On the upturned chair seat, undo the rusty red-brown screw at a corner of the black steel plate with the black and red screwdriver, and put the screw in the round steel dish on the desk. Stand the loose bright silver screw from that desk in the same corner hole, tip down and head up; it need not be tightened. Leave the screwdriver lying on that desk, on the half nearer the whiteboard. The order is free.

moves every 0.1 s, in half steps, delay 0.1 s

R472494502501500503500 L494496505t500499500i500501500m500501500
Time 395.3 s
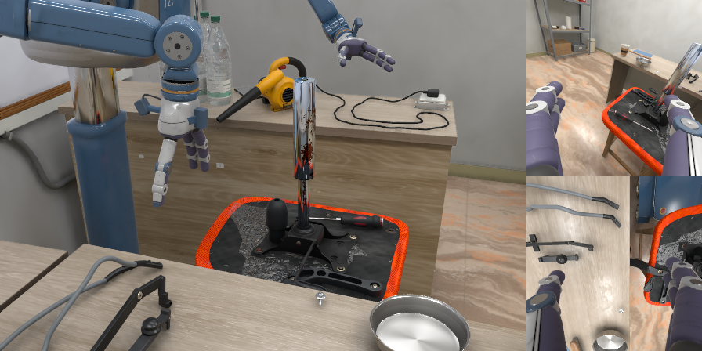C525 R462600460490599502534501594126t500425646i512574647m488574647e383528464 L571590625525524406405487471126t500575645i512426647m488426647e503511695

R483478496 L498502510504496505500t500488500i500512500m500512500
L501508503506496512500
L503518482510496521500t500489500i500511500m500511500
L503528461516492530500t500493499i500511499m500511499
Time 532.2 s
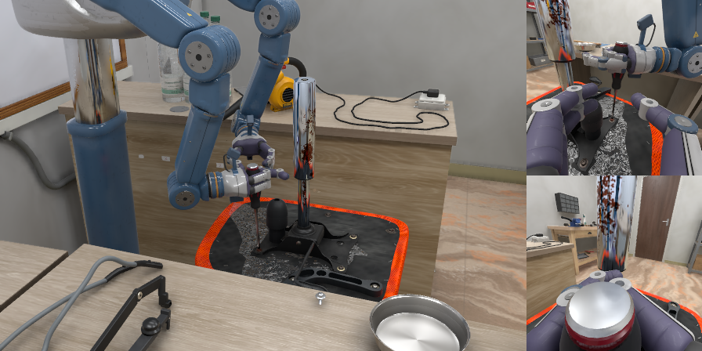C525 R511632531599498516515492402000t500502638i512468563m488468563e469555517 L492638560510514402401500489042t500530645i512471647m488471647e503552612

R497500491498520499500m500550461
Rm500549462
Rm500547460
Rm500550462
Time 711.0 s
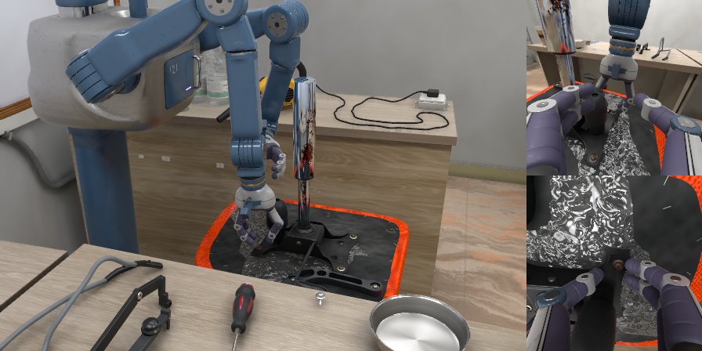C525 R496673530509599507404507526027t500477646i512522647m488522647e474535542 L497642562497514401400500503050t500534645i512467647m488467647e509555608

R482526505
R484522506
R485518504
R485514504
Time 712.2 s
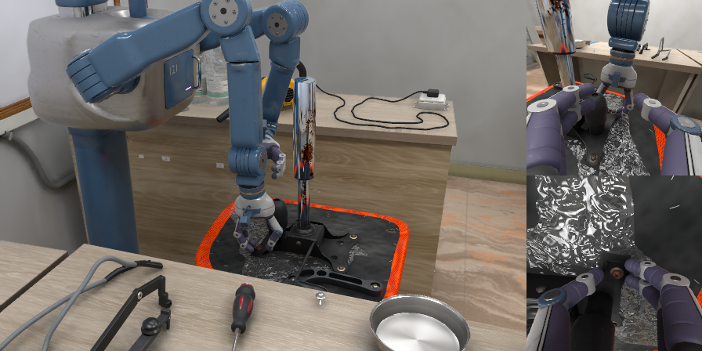C525 R495677530510599507404508526027t500477646i512521647m488521647e476539540 L497642562497514401400500503050t500534645i512467647m488467647e509555608

R480502508499484502500t500505499i500497499m500496499
R482502509501474503500t500509497i500494498m500493498
R483504510501466503500t500514495i500491497m500491497
R482504512501458503500t500511497i500496499m500496499
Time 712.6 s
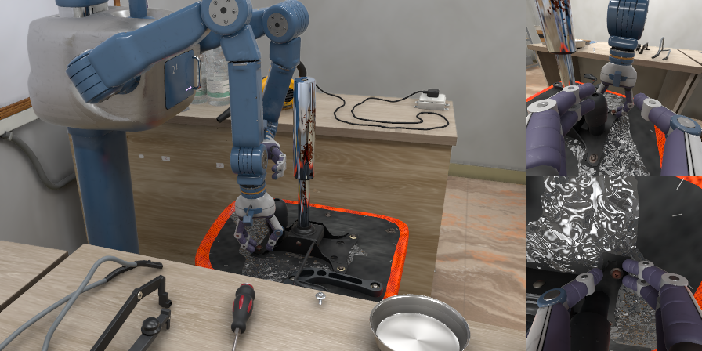C525 R496677529507599507401507511022t500477646i512516645m488516645e476538540 L497642562497514401400500503050t500534645i512467647m488467647e509555608

R481504516501456503500t500513495i500496499m500495498
R481504521502458504500t500514495
R480506522503466502500t500515495i500497499m500494498
R477508526503474502500m500493498
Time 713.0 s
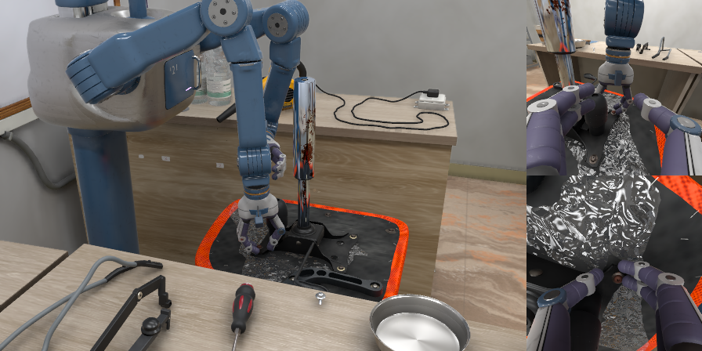C525 R496677528504600507401505487020t500478645i512512644m488518645e476538539 L497643562497515401400500503050t500534645i512467647m488467647e509555608

R476510527503482502500t500513496i500499500
Rt500509498i500503502m500496500
Rt500506499i500505502m500497500
Rm500497500
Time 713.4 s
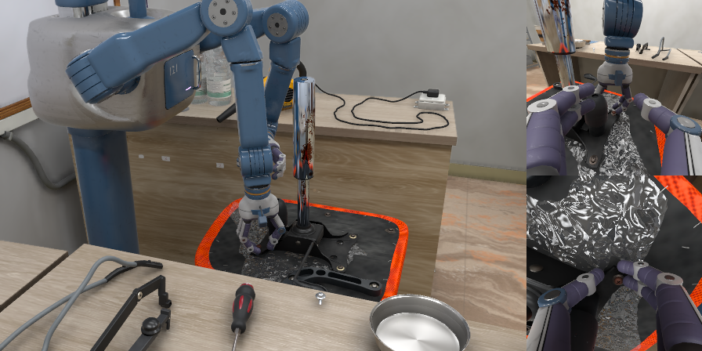C525 R496677528504600507402505482021t500478645i512514645m488519646e476539539 L497642562497514401400500503050t500534645i512467647m488467647e509555608

hold
Rt500506498
hold
R480506518t500505499i500502500m500498500
R485502511t500502500i500504501m500499500
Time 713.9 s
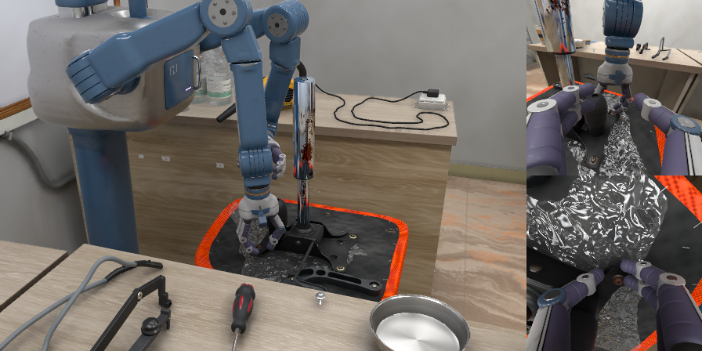C525 R496677528504600507402505482023t500478645i512516646m488520646e476539538 L497642562497514401400500503050t500534645i512467647m488467647e509555608

R486496513t500500501i500504501m500501500
R486490513
R484488516i500502500m500501500
R485490519t500502499i500499500
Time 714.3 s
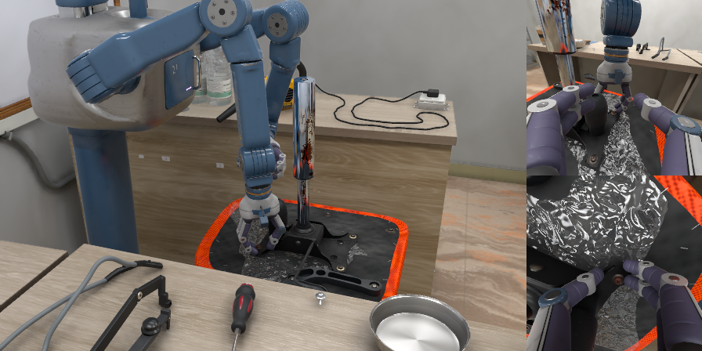C525 R496676528502600508402504481026t500477646i512520646m488521646e475537538 L497642562497514401400500503050t500534645i512467647m488467647e509555608

R485496519t500506498i500497499m500497499
R484502516t500508497i500494499m500495499
R485504514t500502500i500499500m500499500
R488504511t500504499i500497499m500497499
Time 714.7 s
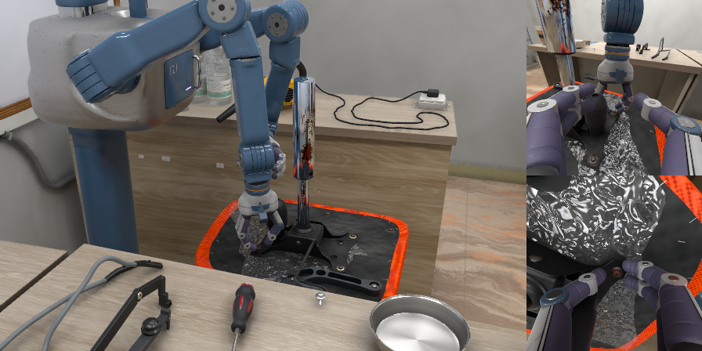C525 R495675530502600508402504480017t500483644i512517646m488518646e475537540 L497642562497514401400500503050t500534645i512467647m488467647e509555608

R487504508t500499501i500500501m500500501
R487504508t500505498i500496499m500496499
Rt500499501i500501501m500501501
Rt500498502m500500501
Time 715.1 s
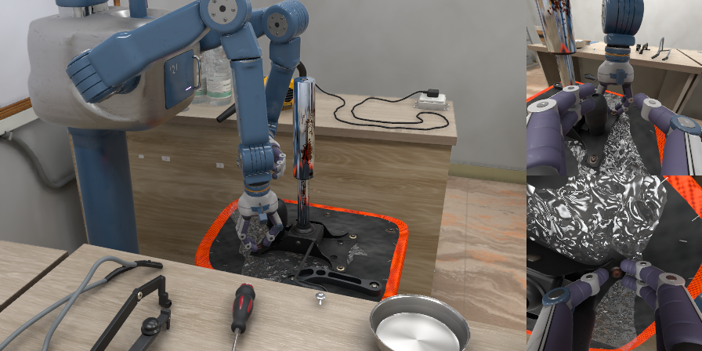C525 R495675530502600508402504479015t500484644i512516646m488517646e475538540 L497642562497514401400500503050t500534645i512467647m488467647e509555608

Rt500497502
hold
Rt500499500
R486502510
R485504511
R485506511
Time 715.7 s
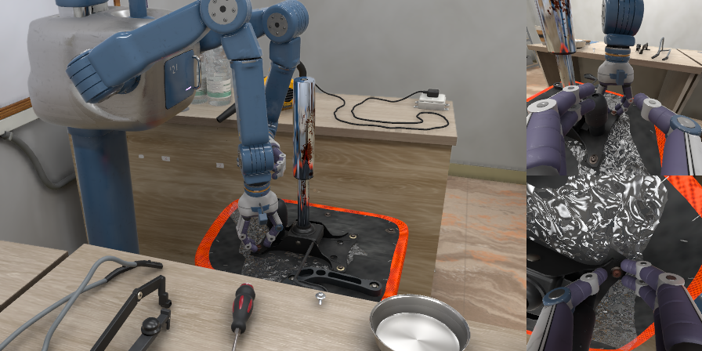C525 R495675530502600508402504480017t500482646i512517646m488517647e475538540 L497642562497514401400500503050t500534645i512467647m488467647e509555608

R486506510
R487506508
R487506508
hold
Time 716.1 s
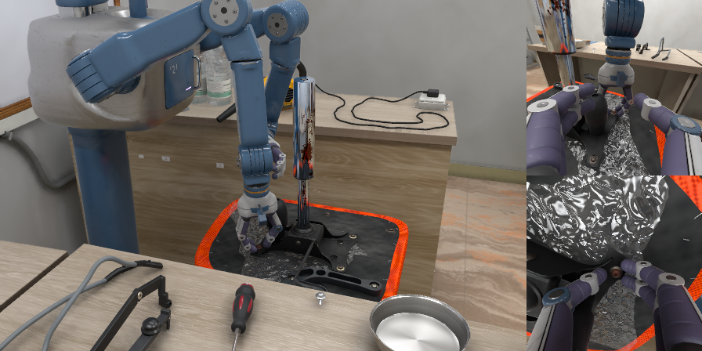C525 R495677531502600508402504479018t500482646i512517646m488517647e476539541 L497642562497514401400500503050t500534645i512467647m488467647e509555608

R487504508
hold
hold
hold
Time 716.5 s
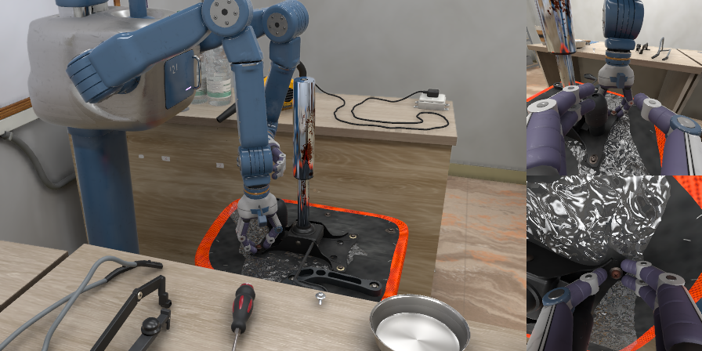C525 R495677531502600508402504479018t500482646i512517647m488517647e476539540 L497642562497514401400500503050t500534645i512467647m488467647e509555608

R485500507
Rt500505500m500494500
hold
R487500508t500505500m500494500
Rt500501500m500494500
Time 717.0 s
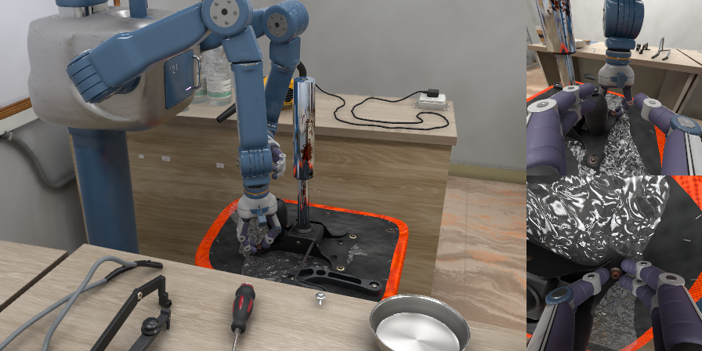C525 R495677531502600508402504479012t500485646i512517647m488513647e476539540 L497642562497514401400500503050t500534645i512467647m488467647e509555608

Rt500503499i500498500m500497499
Rt500506497i500496498m500495497
Ri500497499m500497498
Rt500504499i500497500m500497499
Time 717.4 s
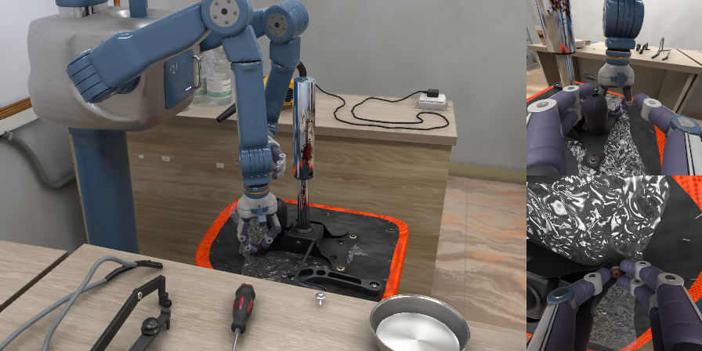C525 R495677531502600508402504479008t500488645i512515646m488510646e476539541 L497642562497514401400500503050t500534645i512467647m488467647e509555608

Ri500497499
Ri500496499
Rt500505498i500498499m500497499
Rt500506498m500496499
R487500505i500497499
R487498505
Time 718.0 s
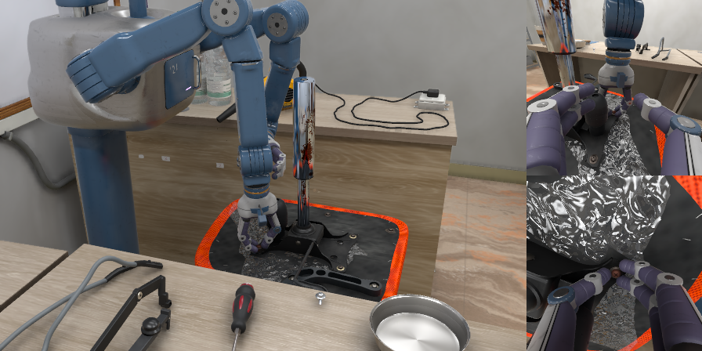C525 R495677531502600509402504479008t500487646i512515646m488510647e476539541 L497642562497514401400500503050t500534645i512467647m488467647e509555608

R487494505m500496498
R487492505
R485490507
R487490508t500503499i500498500
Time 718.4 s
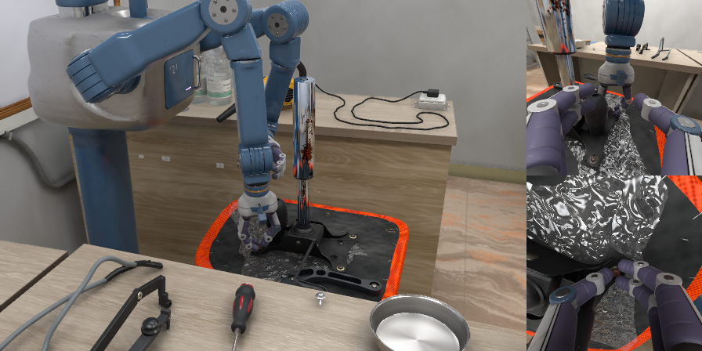C525 R495675531502600508402504479001t500491644i512512645m488507645e475537541 L497642562497514401400500503050t500534645i512467647m488467647e509555608

R487488508t500502499m500499500
R488488506t500501500i500499500
R488488506
R489488509
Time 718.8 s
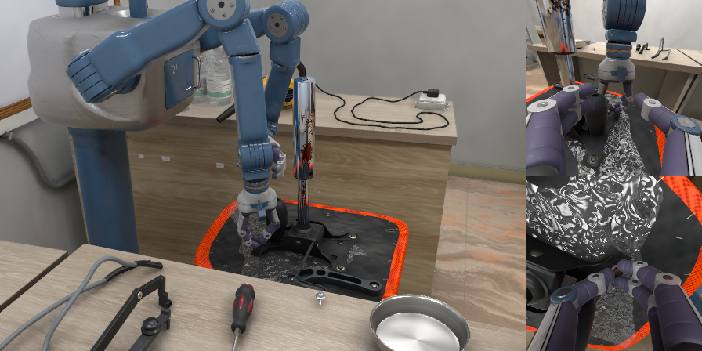C525 R495673530502600508402504479001t500492644i512512646m488507646e474535542 L497642562497514401400500503050t500534645i512467647m488467647e509555608

R489490509
R489494509i500498500
hold
hold
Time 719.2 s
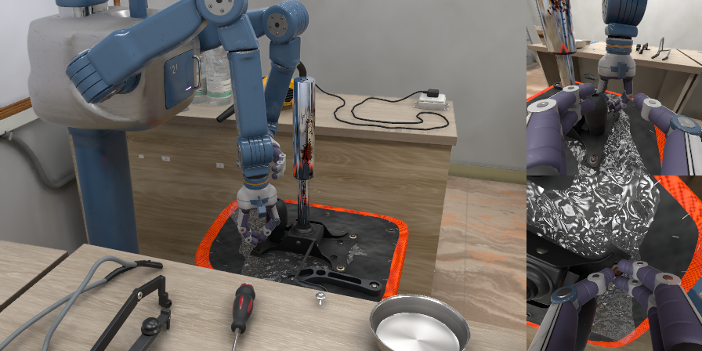C525 R495671531502600508402504479001t500492644i512512646m488507646e473534542 L497642562497514401400500503050t500534645i512467647m488467647e509555608

Rm500498500
hold
R488500506t500502499
R489496502501500498500
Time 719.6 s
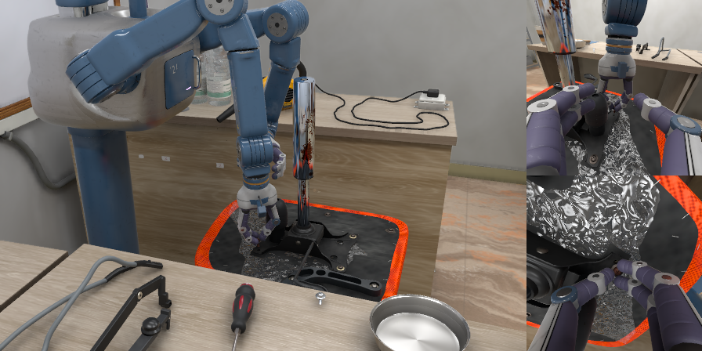C525 R495671531502600508402504479000t500492645i512512646m488507646e473534542 L497642562497514401400500503050t500534645i512467647m488467647e509555608

R490488498502498497500
R490480490501496496500i500498499
R488472482501496496500
R489462473502494494500
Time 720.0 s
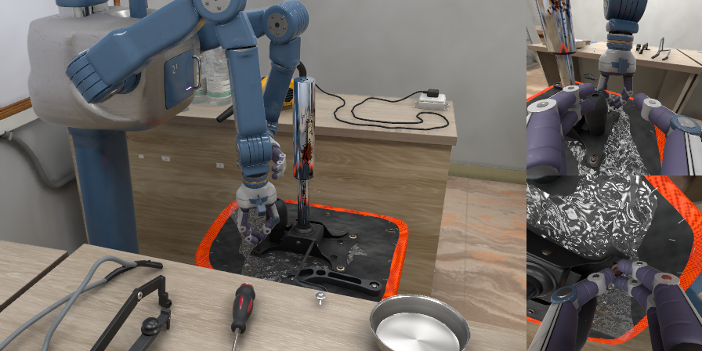C525 R495668528504600509403506478000t500492644i512512646m488507646e471530537 L497642562497514401400500503050t500534645i512467647m488467647e509555608

R492456465500492493500
R497454459498490492500
R499454456497488491500m500498499
R502458455497488491500t500502499i500497499
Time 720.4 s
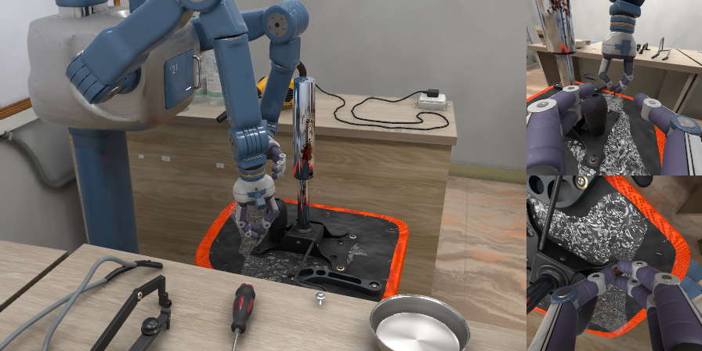C525 R495659519508599510405511472000t500492644i512512646m488507646e462522522 L497642562497514401400500503050t500534645i512467647m488467647e509555608

R504462459497490491500t500503499m500497499
R503474471497492493500
R501482481498494496500t500502500m500498499
R500492490t500501500i500498499
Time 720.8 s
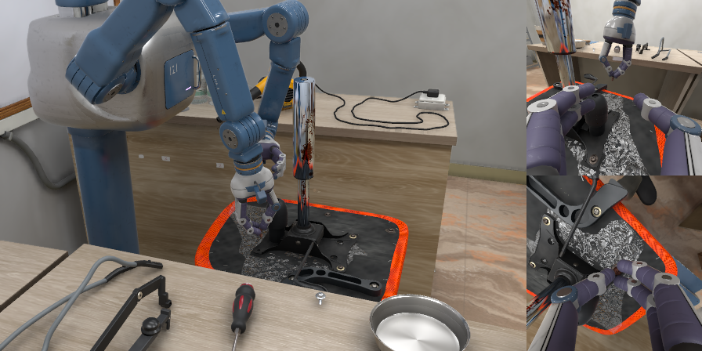C525 R496652511514599509407516466000t500492644i512512646m488506646e453518512 L497642562497514401400500503050t500534645i512467647m488467647e509555608

R498496496497498501500
Rt500502499
hold
hold
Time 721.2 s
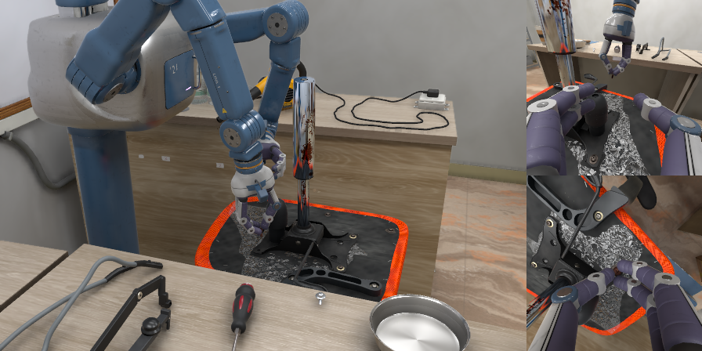C525 R496651510514599508408516465000t500492645i512512646m488506646e453518512 L497642562497514401400500503050t500534645i512467647m488467647e509555608

hold
hold
R496498499
hold
hold
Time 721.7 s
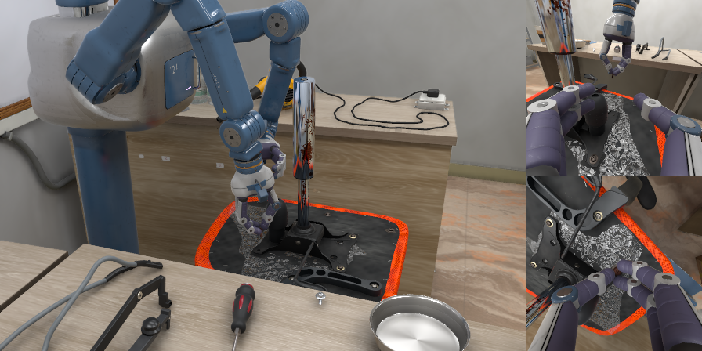C525 R496651510514599508408516465000t500492645i512512646m488506646e453518512 L497642562497514401400500503050t500534645i512467647m488467647e509555608

R500492490499498497500
R502484480498496496500
R503474461495492494500
R504464445492490490500
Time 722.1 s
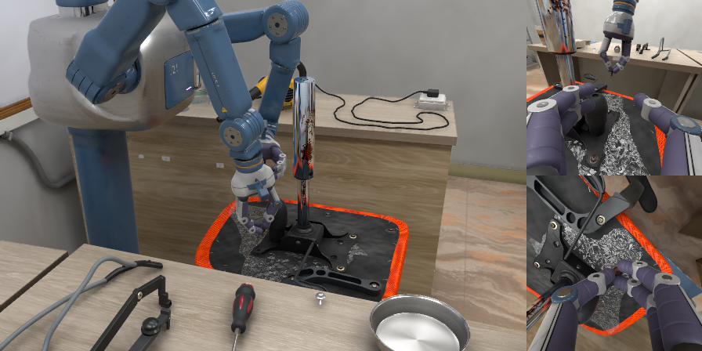C525 R497649507516598508409518462000t500492645i512512646m488506646e449517508 L497642562497514401400500503050t500534645i512467647m488467647e509555608

R509456431489486488500
R512452423486484485500i500497499
R517454419484484484500t500503499m500497499
R522454416483484486500i500496499
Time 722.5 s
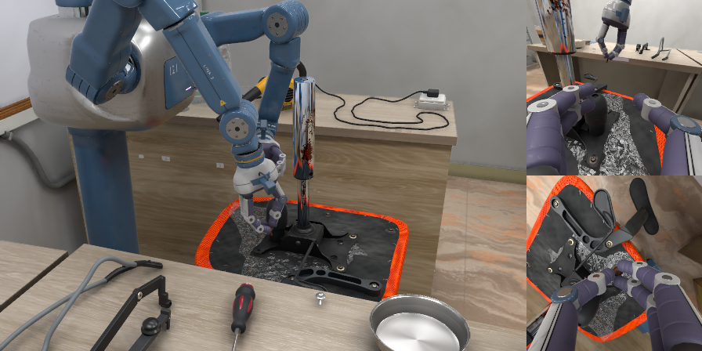C525 R503640492526597502416524451000t500492645i512512646m488506646e436516496 L497642562497514401400500503050t500534645i512467647m488467647e509555608

R525458415480484486500
R526460416479486488500
R531464417479488488500t500503499i500495498
R534466419479488488500
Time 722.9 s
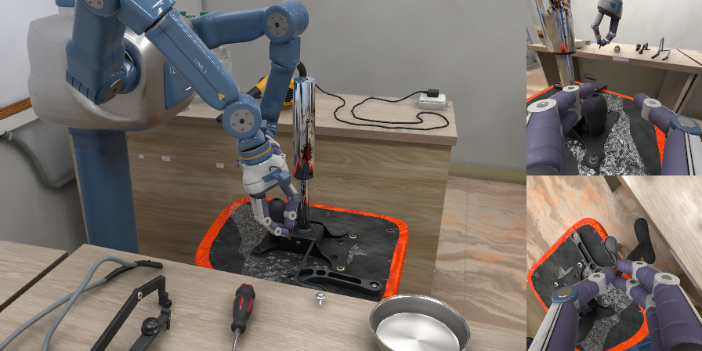C525 R511631474535593493424524439000t500493644i512512646m488504645e429519489 L497642562497514401400500503050t500534645i512467647m488467647e509555608

R539474420476488488500
R543480418475488490500t500502499m500499500
R546486420475488490500t500503499
R547488421475490490500
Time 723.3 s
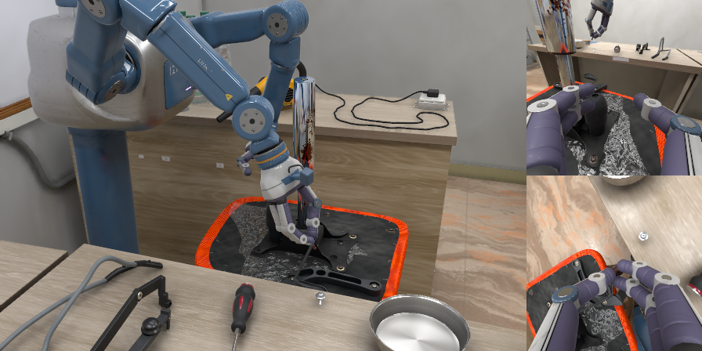C525 R522627456543589482432518429000t500493645i512512646m488504646e433522487 L497642562497514401400500503050t500534645i512467647m488467647e509555608

R549492422472490491500
R550494425472490491500
R549496429475490490500
R549500432475490490500
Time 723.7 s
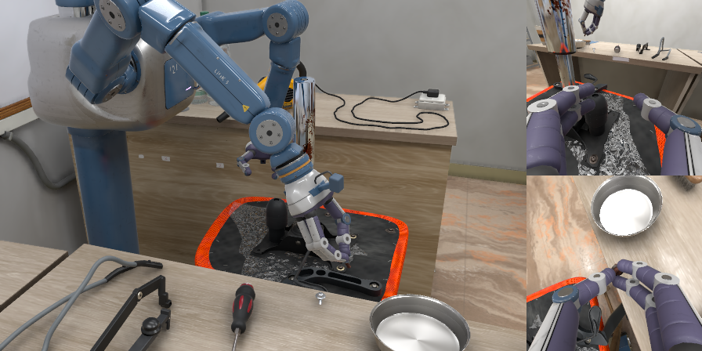C525 R534626439550582471438509422000t500493645i512512646m488504646e442529487 L497642562497514401400500503050t500534645i512467647m488467647e509555608

R548506438474492492500
R548512441474492492500
R546516447477494491500
R546520451477494491500
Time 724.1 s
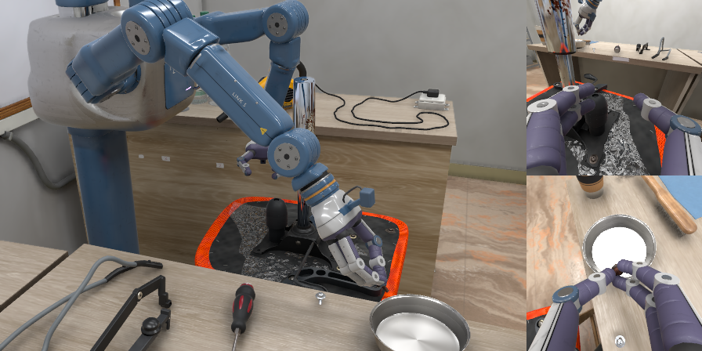C525 R546628424556573461444499417000t500493645i512512646m488504646e452541487 L497642562497514401400500503050t500534645i512467647m488467647e509555608

R540524457478496492500
R532528464482496495500
R523528477488498496500
R512526489492500497500
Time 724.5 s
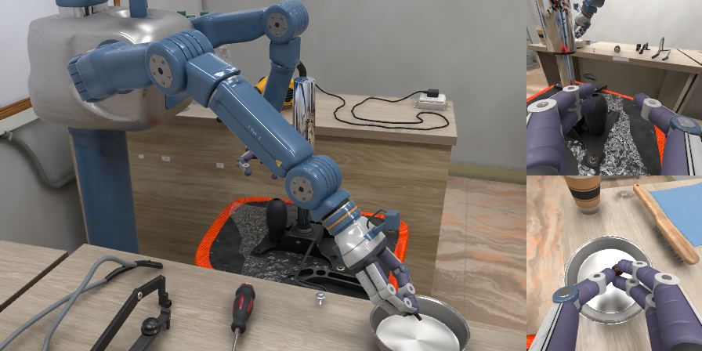C525 R554634415559566455446491416000t500493645i512512646m488504646e459556488 L497642562497514401400500503050t500534645i512467647m488467647e509555608

R502518497
R493512503t500502499m500501500
R489504505
hold
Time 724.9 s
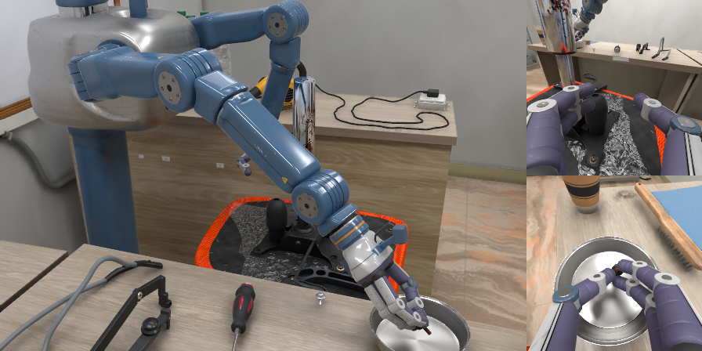C525 R556637414560565454446490416000t500493645i512512646m488504646e461561488 L497642562497514401400500503050t500534645i512467647m488467647e509555608

Ri500496498
hold
hold
R488502506500500500500i500497499m500499500
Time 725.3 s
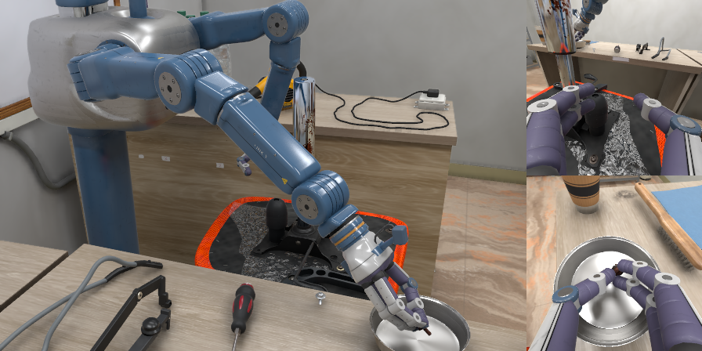C525 R556637414560565453446490416000t500493645i512512646m488505646e461561488 L497642562497514401400500503050t500534645i512467647m488467647e509555608

R488506506
R488510506
R488510506
R489510509
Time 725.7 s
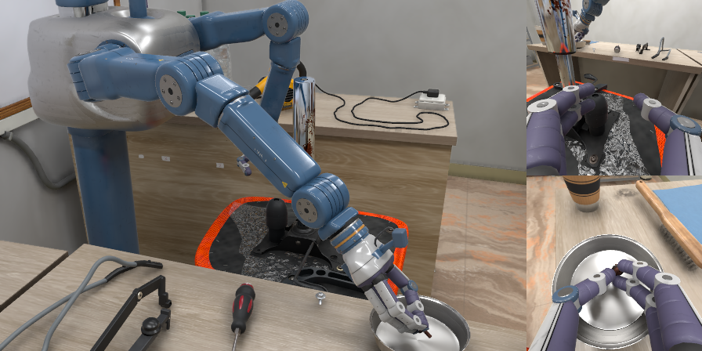C525 R556639414560565454446490416000t500493644i512512646m488504646e462563488 L497642562497514401400500503050t500534645i512467647m488467647e509555608

R489510509
R487512508
R485512507
R484512509
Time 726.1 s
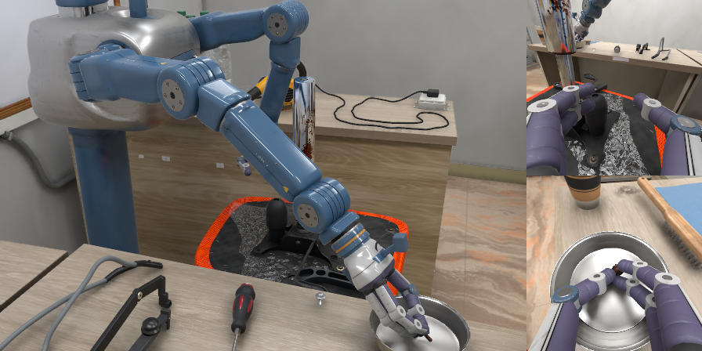C525 R557641414560565453446490416000t500493645i512512646m488504646e462564488 L497642562497514401400500503050t500534645i512467647m488467647e509555608

R484512509
R484512509501500503500
R484514509
R484518509
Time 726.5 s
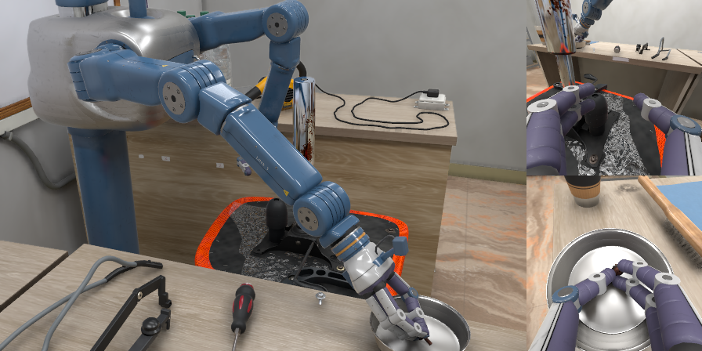C525 R557642414560565453446489416000t500493645i512512646m488504645e463567489 L497642562497514401400500503050t500534645i512467647m488467647e509555608

R484502509502500501500t500503499i500496499m500499500 L498498499
hold
R482504509i500495499
Rt500503499 L496498502
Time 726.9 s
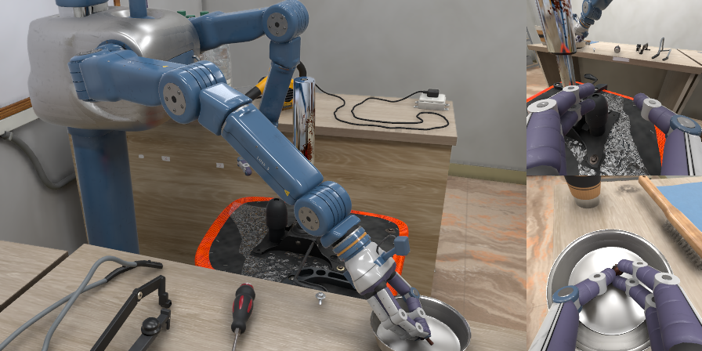C525 R557642414560565453446490416000t500493645i512512647m488504646e463566489 L497642562497514401400500503050t500534645i512467647m488467647e509555608

hold
Ri500495498
Ri500496499
Rt500501500i500499500
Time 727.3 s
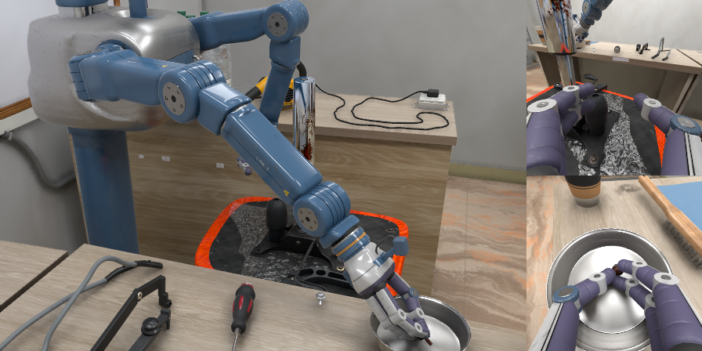C525 R557642414560565453446490416000t500493645i512512647m488504646e462566489 L497642562497514401400500503050t500534645i512467647m488467647e509555609

R483502510t500499500i500501500m500501500
Rt500497500i500503500m500503500
Rt500495500i500505500m500505500
Rt500490500i500509499m500514500
